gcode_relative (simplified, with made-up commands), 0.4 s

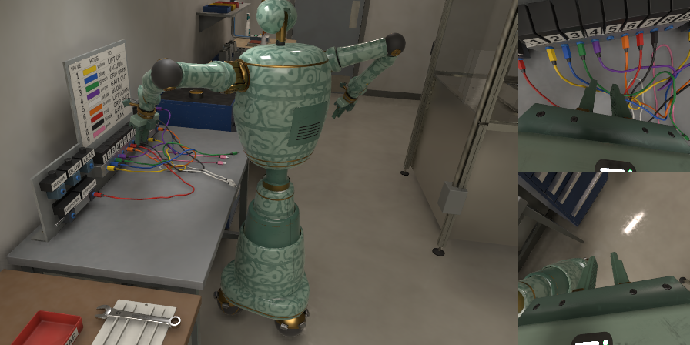R 105 -483 152, 49 0 -87, 1 -100 0, 26. L 254 514 184, 28 13 -95, 38 -92 -1, 26. Base. Camera -1146 1041 827, 68 -56 -47, -61 -79 5

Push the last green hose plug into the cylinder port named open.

T2 G91 G1 X59.4 Y-95.5 Z0.0 A-4.1 B9.6 C-31.3 S25.6
